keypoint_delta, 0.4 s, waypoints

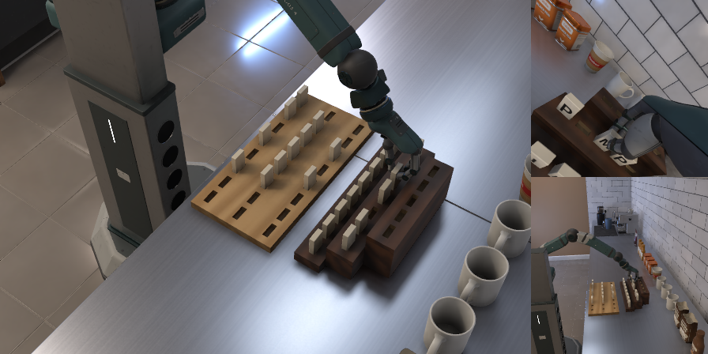R 244 1127 974, -4 100 -7, 79 -1 -61, 7, tips 15 35 124, 24 57 126, 6 58 125. Base. Camera 2099, -2 76 65, 100 2 0

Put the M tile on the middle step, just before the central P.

R500504500505501496494501504t502512496i499493497m500494497 B500500500
